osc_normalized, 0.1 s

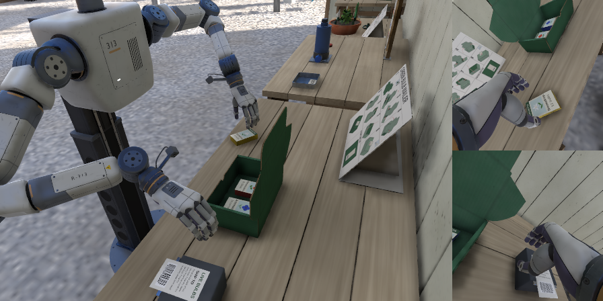R 507 -287 129, 40 -6 -91, 90 -14 41, 46, tips 15 16 124, 21 77 125, 4 77 125, -13 78 121, -27 80 110. L 382 277 90, 0 0 -100, -82 57 0, 76, tips 15 -1 125, 21 -92 125, 4 -92 126, -13 -93 122, -27 -91 108. Base. Camera 793 -682 688, -38 72 -58, 91 41 -7

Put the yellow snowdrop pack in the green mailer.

[0.000, 0.000, 0.000, 0.000, 0.000, 0.000, 0.05, 0.000, 0.000, 0.000, 0.000, 0.000, 0.000, 0.000, 0.000, 0.000, 0.000, 0.000, 0.000, 0.000, 0.000, 0.000, -0.002, 0.000, -0.093, 0.000, 0.001, -0.023, -0.55, 0.000, -0.011, 0.000, 0.002, 0.020, 0.000, 0.000, 0.016, 0.000, 0.000, 0.009, 0.000, -0.001, 0.017, 0.006, 0.000, 0.000, 0.000]
